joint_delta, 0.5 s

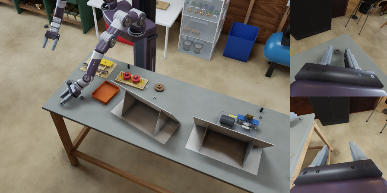R joints 17 42 44 71 -68 -45 -155, 605 -201 92, 69 47 -55, 57 -82 0, 68. L joints 16 66 39 31 -67 -25 -130, 727 293 50, 82 -17 -54, -20 -98 1, 40. Torso joints 782. Base. Camera 999 1552 1452, -39 -52 -76, -81 59 1

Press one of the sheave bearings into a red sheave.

R500500500500499499501500 L489616393462465519548500 B500500500
